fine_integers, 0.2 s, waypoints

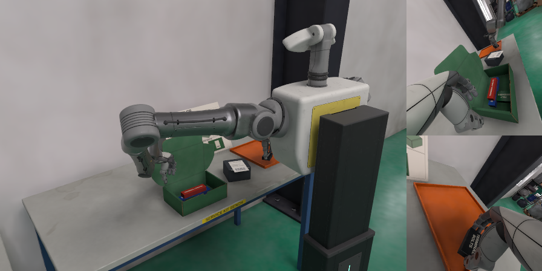R 615 -245 854, 0 0 -100, 61 -79 0, 57, tips 12 12 134, 25 86 135, 7 86 135, -11 85 131. L 438 417 995, 10 -10 -99, -69 71 -14, 44, tips 14 -21 134, 25 -81 135, 6 -81 135, -11 -82 131. Base. Camera -792 882 1726, 82 -42 -39, -47 -88 -3
61470,-24549,85356,29715,10130,9,5744,1225,1192,13394,2451,8551,13517,690,8562,13531,-1135,8533,13115,43756,41706,99484,-11676,28517,-1986,4409,1367,-2063,13393,2474,-8098,13503,623,-8086,13537,-1117,-8166,13122,0,0,0

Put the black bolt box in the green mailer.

61160,-23758,87891,28931,12176,-8,4245,1229,2803,13267,2426,7767,13411,677,8033,13433,-1132,8312,13081,43727,41723,99492,-11672,28508,-1978,4421,1362,-2047,13393,2472,-8103,13501,621,-8062,13534,-1114,-8123,13119,1,-16,-1
